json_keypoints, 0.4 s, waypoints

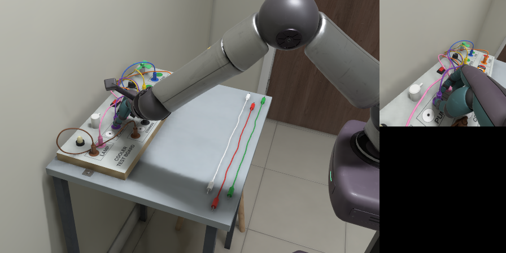R 714 12 874, 53 3 -85, 26 -96 12, 5, tips 15 33 124, 15 63 125, 7 45 63, -10 43 56, -22 41 51. Base. Camera 288 787 1534, 22 -76 -61, -94 -32 7
{"arm": {"points": [650.4, 7.8, 976.4, 710.4, 24.0, 872.9, 716.9, -0.3, 876.0], "thumb": [15.3, 33.4, 124.2], "index": [15.3, 62.9, 125.0], "middle": [7.0, 44.6, 63.2], "ring": [-9.9, 43.1, 56.5], "little": [-21.7, 41.3, 51.0]}, "base": [0.0, 0.0, 0.000]}

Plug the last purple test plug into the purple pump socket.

{"arm": {"points": [701.0, 6.9, 1011.5, 714.9, 23.6, 892.7, 721.9, -2.1, 892.9], "thumb": [15.4, 32.4, 124.2], "index": [15.5, 62.2, 125.5], "middle": [7.0, 44.6, 67.2], "ring": [-9.8, 42.2, 60.0], "little": [-21.4, 39.9, 55.3]}, "base": [-0.2, 0.1, 0.000]}
